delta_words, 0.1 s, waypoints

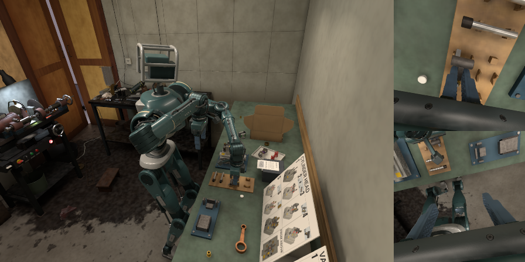R -14 567 869, -1 100 1, -29 1 -96, 80. L 160 845 885, 0 100 0, 29 0 96, 9. Base. Camera 882, -3 51 86, 100 6 0

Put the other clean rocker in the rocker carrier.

R right 0 tipaway 0 L right 4 up 51 away 15 tipaway 0 close 9 B499500499
